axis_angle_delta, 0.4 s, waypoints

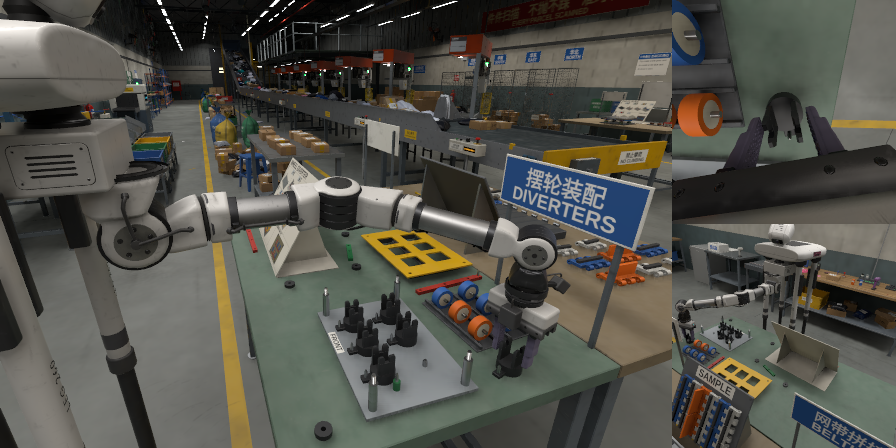R 882 -204 43, 1 2 -100, 26 -96 -2, 52. Base. Camera 383 -651 534, 29 89 -36, 95 -31 -1

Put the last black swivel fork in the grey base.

position: 0.0 0.0 -0.6; rotation: -0.31 0.68 -0.66 0.8; gripper: 1.5
base: 0.0 -0.1 0.0
